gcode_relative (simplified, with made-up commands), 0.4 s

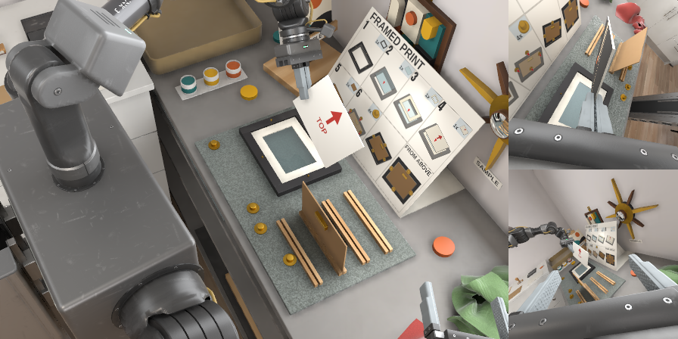R 471 -363 339, 55 82 -14, 77 -57 -27, 110. L 612 241 180, -19 -66 -72, -92 -13 36, 1. Base. Camera 4 -521 1165, 32 51 -80, 85 -52 0

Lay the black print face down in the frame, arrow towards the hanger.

T2 G91 G1 X-16.5 Y8.5 Z5.1 A8.2 B10.9 C9.9 S0.1
